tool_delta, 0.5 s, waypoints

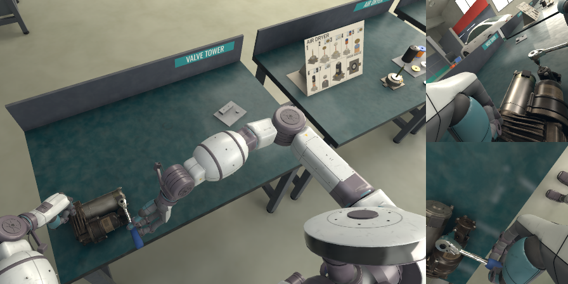R -218 1009 354, -82 32 -48, 35 94 3, 13, tips 21 41 153, 33 71 154, 9 76 154. L -462 1038 410, 6 98 19, -34 20 -92, 0, tips 30 -55 100, 25 -63 154, 8 -54 93. Base. Camera 1134, 4 81 58, 100 -5 0

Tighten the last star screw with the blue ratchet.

R515486555508558522488t512546477i497486494m498470482 L498505522497501500500t500500500i499495501m500500500 B500500500
